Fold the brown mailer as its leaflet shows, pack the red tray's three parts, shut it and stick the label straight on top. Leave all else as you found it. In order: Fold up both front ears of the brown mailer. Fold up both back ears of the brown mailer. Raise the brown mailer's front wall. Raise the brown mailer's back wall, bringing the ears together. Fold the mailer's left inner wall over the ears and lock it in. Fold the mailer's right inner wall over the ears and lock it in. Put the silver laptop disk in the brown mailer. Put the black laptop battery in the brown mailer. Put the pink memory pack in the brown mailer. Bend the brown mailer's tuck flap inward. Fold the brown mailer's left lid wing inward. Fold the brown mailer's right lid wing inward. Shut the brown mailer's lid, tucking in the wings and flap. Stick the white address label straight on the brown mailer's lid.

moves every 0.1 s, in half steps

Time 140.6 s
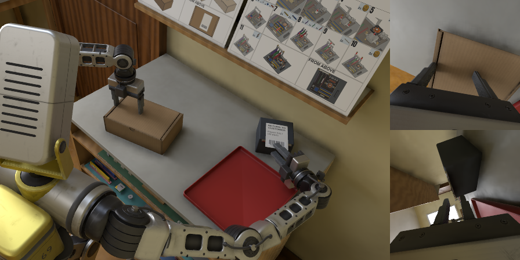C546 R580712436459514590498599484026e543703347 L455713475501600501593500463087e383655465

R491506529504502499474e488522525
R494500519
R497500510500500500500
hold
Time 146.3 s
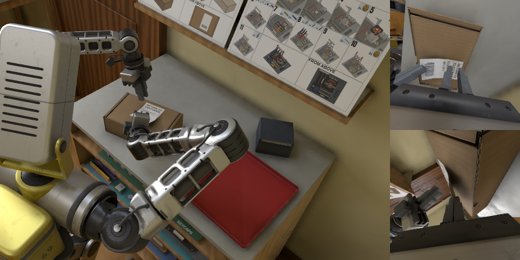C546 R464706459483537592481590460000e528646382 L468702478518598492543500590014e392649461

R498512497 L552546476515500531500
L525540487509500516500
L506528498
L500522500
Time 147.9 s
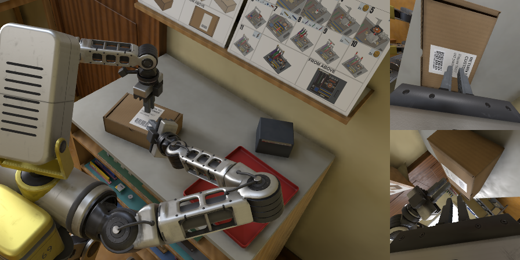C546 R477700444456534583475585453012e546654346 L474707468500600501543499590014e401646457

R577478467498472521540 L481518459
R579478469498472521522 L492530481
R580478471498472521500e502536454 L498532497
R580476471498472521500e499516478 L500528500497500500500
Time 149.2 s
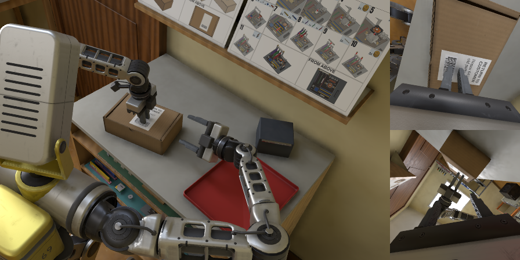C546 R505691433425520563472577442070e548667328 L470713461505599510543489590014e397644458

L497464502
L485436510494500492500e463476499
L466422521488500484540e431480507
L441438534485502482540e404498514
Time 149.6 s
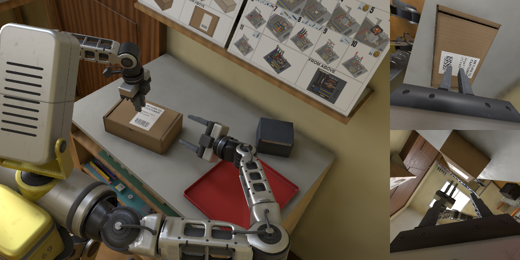C546 R505691433425520563472577442070e548666328 L465699465512599504542491590032e389641458

L423462547485502482540e393516515
L415476553485502482523e390526511
L413478554485502482500e397530504
L412478552486502483500
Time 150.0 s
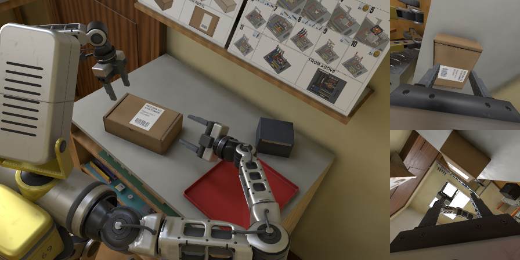C546 R505691433425520563472577442070e548666328 L447694476526596492543495590070e366645461

L412478552486500483500
L415480550486500483500
L425482546487500485500
L450488530491500491500
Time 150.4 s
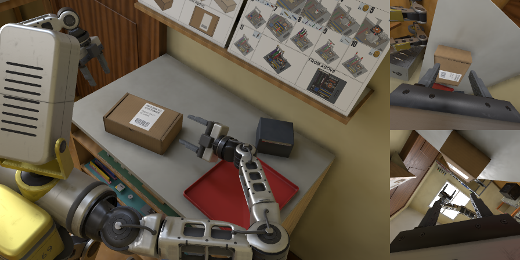C546 R505691433425520563472577442070e548667328 L430689486538591483543499590070e350653458

L480494514
hold
L500500500500500500500
hold
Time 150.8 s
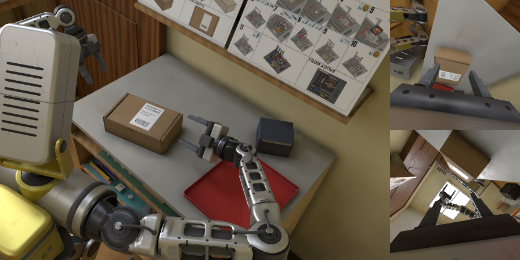C546 R505691433425520563472577442070e548667328 L429689487538591482543500590070e348654458

hold
hold
hold
hold
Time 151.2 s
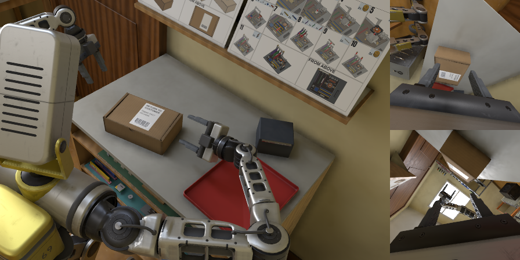C546 R505691433425520563472577442070e548667328 L428689487538591482543499590070e348654458

hold
hold
hold
hold
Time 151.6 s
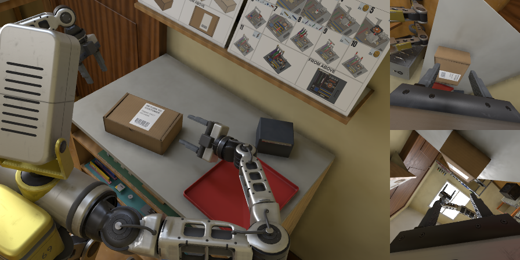C546 R505691433425520563472577442070e548667328 L428689487538591482543499590070e348654458

done
